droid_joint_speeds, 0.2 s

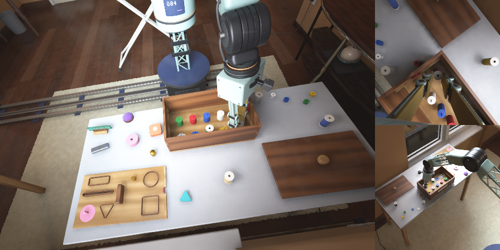R joints -7 64 71 6 40 -41, 1015 147 799, 8 7 -99, 69 -72 0, 29. Torso joints 160. Camera 1353 -27 1363, -54 -2 -84, 13 99 -10

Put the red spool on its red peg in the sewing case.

[0.00, 0.00, 0.00, 0.00, 0.00, 0.00, 0.75, 0.000]
